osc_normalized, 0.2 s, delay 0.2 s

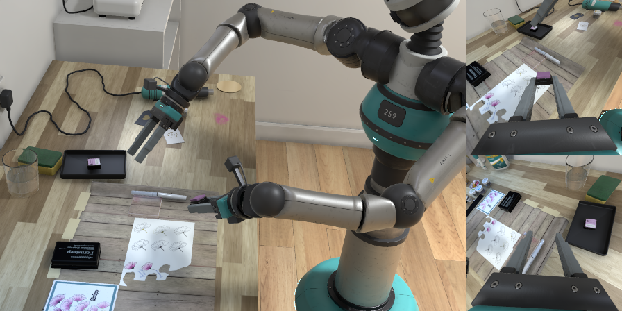R 486 -410 103, 71 -3 -70, -30 -92 -27, 48. L 478 -186 86, 0 -82 -58, -100 0 0, 32. Camera 1253 624 983, -60 -57 -56, -72 69 8

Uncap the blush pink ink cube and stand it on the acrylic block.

[-0.067, 0.279, 0.053, 0.134, -0.037, 0.110, -0.20, 0.000, 0.000, 0.000, 0.000, 0.000, 0.000, 1.00]
